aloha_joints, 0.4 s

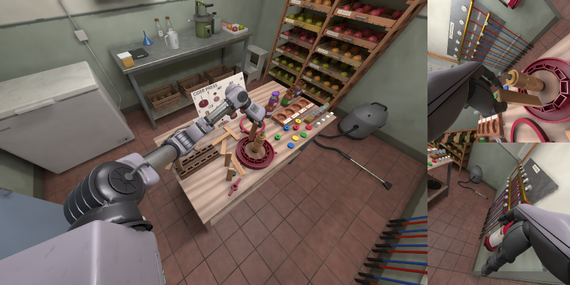R joints 32 93 125 89 -85 35, 423 -451 501, 0 0 -100, 100 0 0, 96, tips 15 -12 123, 26 105 124, 5 106 125, -16 106 122, -40 102 103. L joints 34 38 83 66 -80 -71, 622 459 224, 42 12 -90, -44 89 -8, 14, tips 15 -27 124, 22 -67 125, 5 -45 62, -12 -42 56, -28 -40 51. Torso joints 785. Base. Head 65 54. Camera 190 66 789, 24 53 -81, 91 -42 0
[0.589, 0.670, 1.450, 1.144, -1.392, -1.240, 0.14, 0.015, -0.027, 0.124, 0.022, -0.067, 0.125, 0.005, -0.045, 0.062, -0.012, -0.042, 0.056, -0.028, -0.040, 0.051, 0.560, 1.616, 2.181, 1.559, -1.475, 0.612, 1.00, 0.015, -0.012, 0.123, 0.026, 0.105, 0.124, 0.005, 0.106, 0.125, -0.016, 0.106, 0.122, -0.040, 0.102, 0.103, 0.785, 0.000, 0.000, 0.000, 1.142, 0.946]

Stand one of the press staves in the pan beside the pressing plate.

[0.802, 0.489, 1.140, 0.798, -1.258, -1.171, 0.00, 0.016, -0.035, 0.122, 0.021, -0.058, 0.123, 0.005, -0.045, 0.062, -0.012, -0.042, 0.056, -0.027, -0.040, 0.051, 0.564, 1.612, 2.181, 1.557, -1.481, 0.612, 1.00, 0.015, -0.012, 0.123, 0.026, 0.105, 0.124, 0.005, 0.106, 0.125, -0.016, 0.106, 0.122, -0.040, 0.102, 0.103, 0.785, 0.000, 0.000, 0.000, 1.142, 0.946]
